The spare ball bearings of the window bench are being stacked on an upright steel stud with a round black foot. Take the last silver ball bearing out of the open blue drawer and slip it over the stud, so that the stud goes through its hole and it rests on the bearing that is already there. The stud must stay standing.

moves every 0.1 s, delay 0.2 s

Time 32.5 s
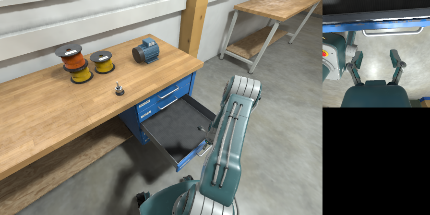C549 R573723358500600500577500563055

R499519501
R499512501
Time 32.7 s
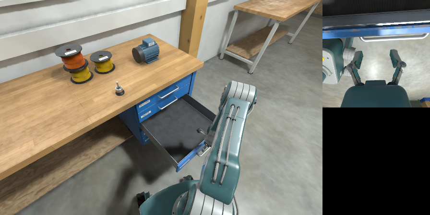C548 R574728361500600500577500564055

R499505500
hold
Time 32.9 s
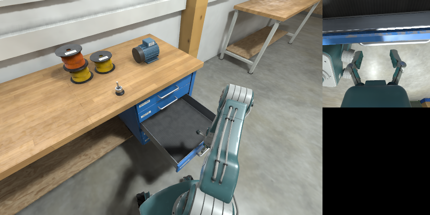C548 R574731361500600500577500564055

hold
hold
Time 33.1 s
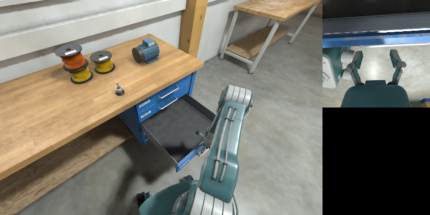C549 R572734359500600500577500563055

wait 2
R498499500
hold
R499498499
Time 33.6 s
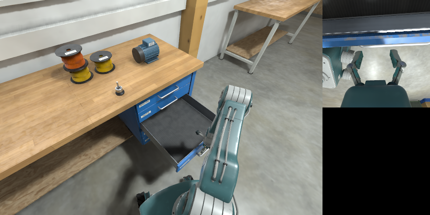C549 R572734359500600500577500563055

hold
hold
